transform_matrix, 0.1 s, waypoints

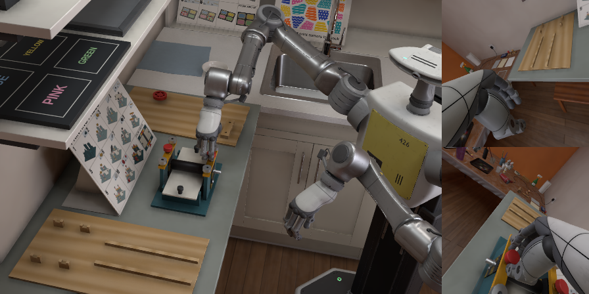R 536 -363 153, -2 -1 -100, 76 65 -2, 21, tips 16 32 133, 27 71 135, 6 68 134, -11 45 61. L 526 58 183, 0 -1 -100, -100 2 0, 30, tips 15 -28 134, 25 -74 135, 7 -73 135, -11 -74 131. Base. Camera 1345 787 1235, -48 -64 -60, -83 56 6
right matrix: -0.646 0.763 -0.018 0.536 0.764 0.646 -0.011 -0.363 0.004 -0.021 -1.000 0.153; gripper: 0.021; thumb: 0.016 0.032 0.133; index: 0.027 0.071 0.135; middle: 0.006 0.068 0.134; ring: -0.011 0.045 0.061
left matrix: -0.025 -1.000 0.000 0.526 -1.000 0.025 -0.007 0.058 0.007 0.000 -1.000 0.183; gripper: 0.030; thumb: 0.015 -0.028 0.134; index: 0.025 -0.074 0.135; middle: 0.007 -0.073 0.135; ring: -0.011 -0.074 0.131
base: 0.000 0.000 0.000

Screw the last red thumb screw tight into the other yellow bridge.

right matrix: -0.325 0.946 -0.003 0.536 0.946 0.325 0.003 -0.362 0.004 -0.002 -1.000 0.152; gripper: 0.006; thumb: 0.017 0.050 0.128; index: 0.025 0.061 0.133; middle: 0.007 0.063 0.132; ring: -0.011 0.046 0.060
left matrix: -0.025 -1.000 0.000 0.527 -1.000 0.025 -0.007 0.058 0.007 0.000 -1.000 0.183
base: 0.000 0.000 -0.001
